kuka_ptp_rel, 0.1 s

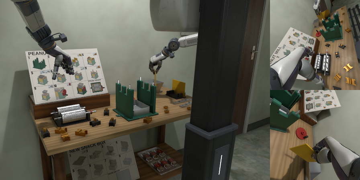R joints 34 54 -62 97 46 -34 -14, 553 -250 975, 29 -19 -94, 58 81 2, 0, tips 14 41 124, 24 53 126, 6 54 125, -10 43 56, -22 42 51. L joints 70 88 -103 106 117 -33 -62, 408 390 1049, 0 0 -100, -57 82 0, 96, tips 15 12 123, 21 -106 124, 4 -106 125, -13 -107 122, -28 -104 102. Torso joints 926. Base. Camera -586 644 1261, 81 -52 -28, -54 -84 1

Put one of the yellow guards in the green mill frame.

R: PTP_REL {A1 -0.87, A2 -5.11, A3 2.10, A4 1.75, A5 -8.24, A6 -8.15, A7 8.33}
R: GRIP(0.3)
L: PTP_REL {A1 -0.02, A2 0.03, A3 -0.01, A4 -0.04, A5 0.12, A6 0.00, A7 -0.15}
